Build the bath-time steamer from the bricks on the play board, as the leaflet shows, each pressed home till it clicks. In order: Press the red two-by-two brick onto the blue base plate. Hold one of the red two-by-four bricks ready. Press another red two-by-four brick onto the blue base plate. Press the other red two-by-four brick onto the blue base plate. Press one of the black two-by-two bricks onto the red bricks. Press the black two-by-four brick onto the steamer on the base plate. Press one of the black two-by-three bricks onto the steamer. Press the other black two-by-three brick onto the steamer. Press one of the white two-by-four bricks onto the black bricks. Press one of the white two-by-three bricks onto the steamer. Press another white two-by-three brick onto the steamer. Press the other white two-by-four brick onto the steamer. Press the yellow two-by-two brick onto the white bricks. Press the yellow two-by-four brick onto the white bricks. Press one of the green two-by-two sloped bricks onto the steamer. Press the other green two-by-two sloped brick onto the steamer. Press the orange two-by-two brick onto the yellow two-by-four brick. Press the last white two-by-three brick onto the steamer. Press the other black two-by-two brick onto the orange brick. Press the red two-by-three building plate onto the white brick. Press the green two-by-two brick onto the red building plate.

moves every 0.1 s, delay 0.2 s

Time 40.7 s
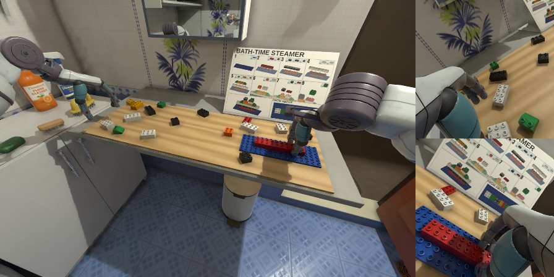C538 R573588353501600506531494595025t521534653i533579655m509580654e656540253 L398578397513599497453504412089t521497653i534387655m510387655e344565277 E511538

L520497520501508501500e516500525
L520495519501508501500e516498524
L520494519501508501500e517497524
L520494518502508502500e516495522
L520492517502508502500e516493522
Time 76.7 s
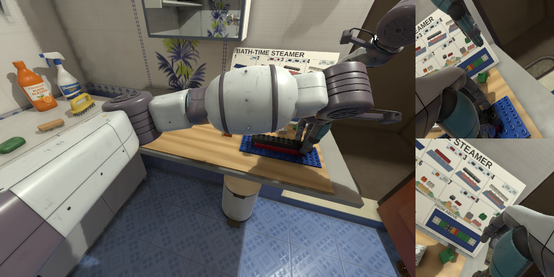C538 R606557379500600500532500595058t521519654i534597654m509597654e652508251 L579586351502600504469504405025t522466653i533420654m509420654e456554338 E511538

hold
hold
L500509500t502474492i499513496m500512496
L500503500t501491498i500505499m500504499
L500502500t500501500i499500500m499500500
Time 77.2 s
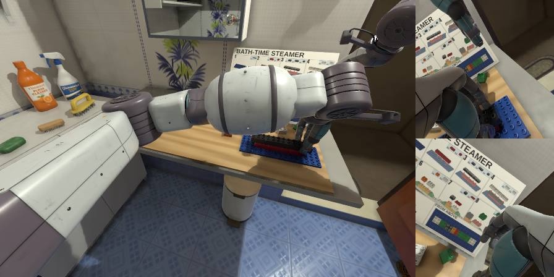C538 R606557379500600500532500595058t521519654i534597654m509597654e652508251 L579586351502600503468504405025t522466653i533420654m509420654e456554338 E511538

L500501500i499500500m499500500
Lt500500499i500499500m500499500
L500498500i500499500
L500488500t500502500i500497500m500497500
L499477500t500506501i500492500m500493500
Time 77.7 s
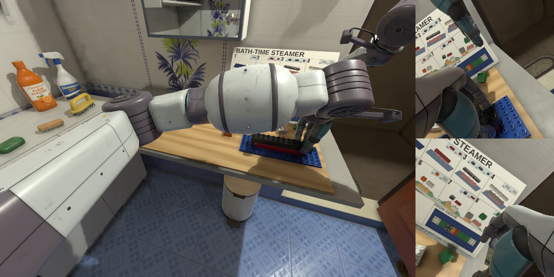C538 R606557378500600500532500595058t521519654i534597654m509597654e652508251 L578585350501600503468503405030t522468652i533418655m508418654e456554337 E511538

L493475501500499500500t499510501i500490500m500489500e496485502
L483481502500498500500t499510501i500489500m501488501e487487502
L468487505500496500500t500508500i500492500e473493502
R498500501 L454492507500495500500t500504500m500496500e462498501
R492504501500501500500 L444495509500494500500e451501500
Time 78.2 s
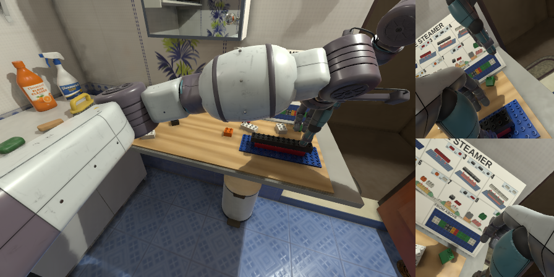C538 R606557378500600500532500595058t521519654i534597654m509597654e652508251 L571575351502600503471504404055t521480653i533405655m509404655e450548338 E511538

R484508501500503500500 L441497509500494500500m500499500e449502497
R470513502500505499500 L440500509499494501500e448503495
R457514504501507499500 L440502510499494501500e448503492
R447518505501508499500 L439503510500493501500e447504489
R444518505501509499500 L439503510500493501500e447503486
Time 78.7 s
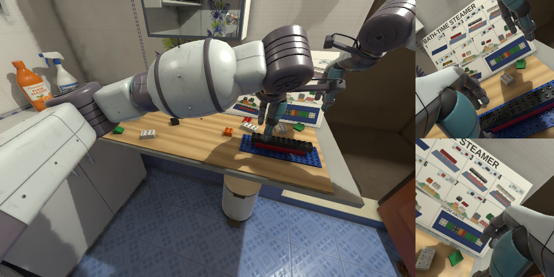C538 R594561379500600501538499592058t521519654i534597654m509597654e648507257 L540573356501600504482504402058t521482653i533403655m509403655e422549336 E511538

R443520504501509499500 L440505509499494501500e447503483
R444519505501509499500 L441505509499494501500e448503481
R444519505501509500500 L441505510500493501500e448502478
R444519505501509500500 L440506510500493501500e449502475
R446517504501508499500 L440506509500494500500e449501471
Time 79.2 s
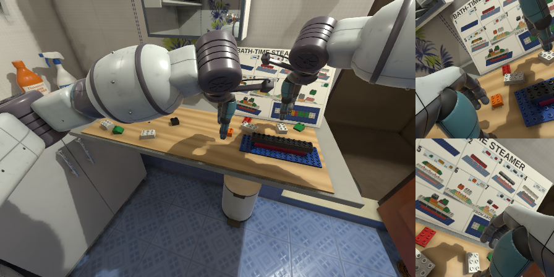C538 R564572382501600503554497584058t521519654i534597654m509597654e632504277 L508576361500600504494504400058t521482653i533403655m509403655e394551326 E511538

R451516503500508499500 L441506509500494500500e451501469
R464513503500506499500 L441505509500493500500e453499467
R479509502500503500500 L441506509500493501500e456498466
R491506500500501500500 L441506508500494501500e457498463
L442505508500494500500e461497462
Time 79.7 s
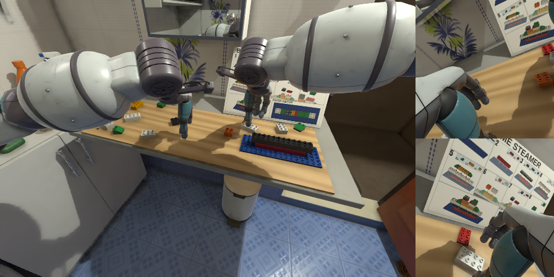C538 R542580383503600503563496577058t521519654i534597654m509597654e615505292 L475579366500600504506504400058t521482653i533403655m509403655e368551309 E511538

L444504509500494500500e465495463
L448505508500494500500e471495466
L462504506500496500500
L477503504500498501500
L490502502500499501500
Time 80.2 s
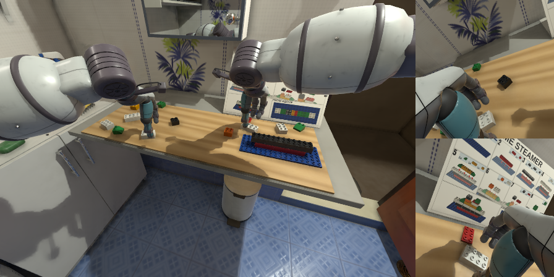C538 R542580383503600503564496577058t521519654i534597654m509597654e614505293 L448582370500600504516504401058t521482653i533403655m509403655e350549291 E511538

hold
hold
hold
R503506503500501500500t500505500i500499500m500499500
R505513506t500508500i500495500m500495500
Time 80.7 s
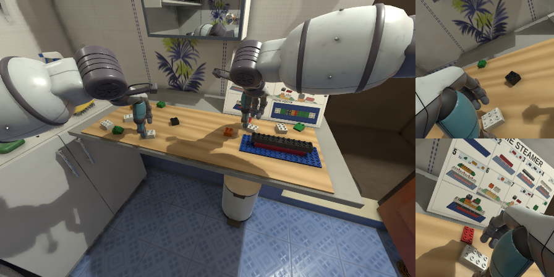C538 R541580383503600503564496577058t521519654i534597654m509597654e614505292 L445582371499600504517504401058t521482653i533403655m509403655e348549289 E511538

R505519506500501500500
R504519505t500505499i500495500m500495500
R502516503501501500500t500504499i500495500m500495500e499507503
R501511501t500503500i500495500m500495500e499501501
R500505500t500502500i500495500m500495500e500500500
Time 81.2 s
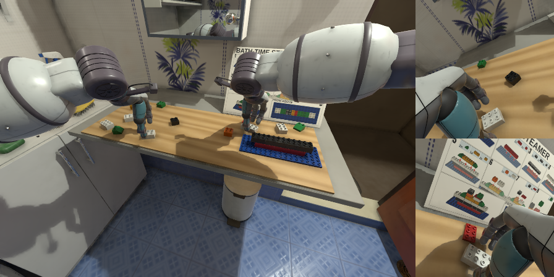C538 R544589386503600503565496576042t522528653i534591654m509590654e614510294 L445582371499600504517504401058t521482653i533403655m509403655e348549289 E511538

Rt500502500i500496500m500495500
Rt500503500i500496500m501495500
Rt499503500i500496500m501495500
Rt499503500i500496500m500495500
Rt500499500i500495500m499500500
